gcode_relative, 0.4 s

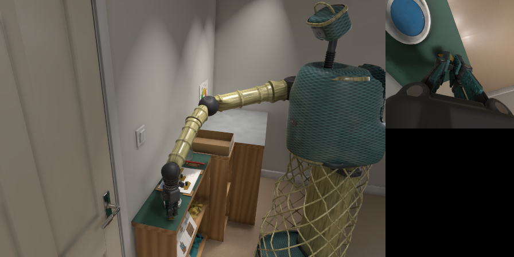R 864 91 48, 0 -1 -100, -32 95 -1, 11. Camera 1033 1161 944, -23 -89 -38, -97 24 1

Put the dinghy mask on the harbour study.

G91 G1 X-17.6 Y-33.3 Z25.8 A0.0 B-0.2 C-1.0 S0.0
